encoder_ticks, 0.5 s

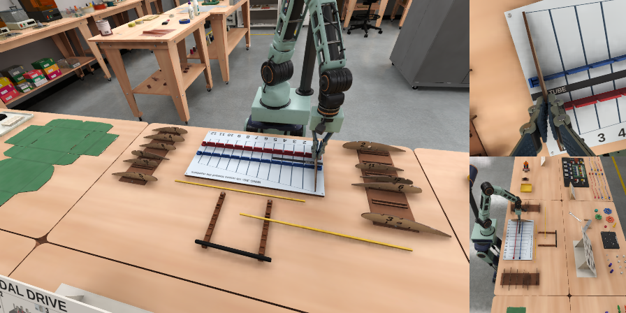R joints -46 13 -16 126 6 41 27, 342 193 48, 0 0 -100, 0 -100 0, 3. Torso joints 411. Base. Camera 990 81 611, -70 -23 -68, -25 97 -7
1521,2200,1866,3487,2114,2515,2350,3,411,0,0,2048

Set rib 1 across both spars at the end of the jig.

1525,2217,1870,3491,2119,2497,2341,0,410,0,0,2048
